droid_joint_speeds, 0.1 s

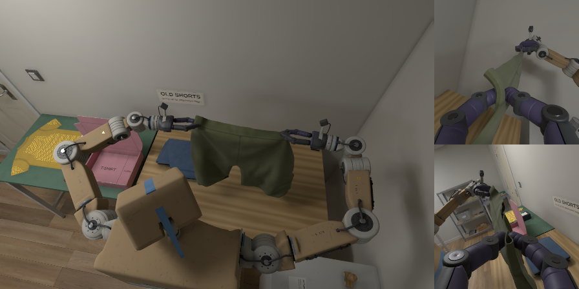R joints 129 70 -126 78 21 74 -130, 437 -319 1419, 18 98 -9, 90 -20 -38, 0, tips 0 -6 147, 0 8 148. L joints 113 45 -96 103 -4 25 -141, 439 25 1421, 16 -98 -9, -91 -19 38, 0, tips 0 4 146, 0 -11 147. Torso joints 615. Base. Camera -172 -202 2144, 58 14 -80, 18 -98 -5

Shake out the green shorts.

[0.00, 0.00, 0.00, 0.00, 0.00, 0.00, 0.00, 1.00, 0.000, 0.000, 0.000, 0.000, 0.000, 0.000, 0.00, 0.00, 0.00, 0.00, 0.00, 0.00, 0.00, 1.00, 0.000, 0.000, 0.000, 0.000, 0.000, 0.000, 0.000, 0.000, 0.000, 0.00]
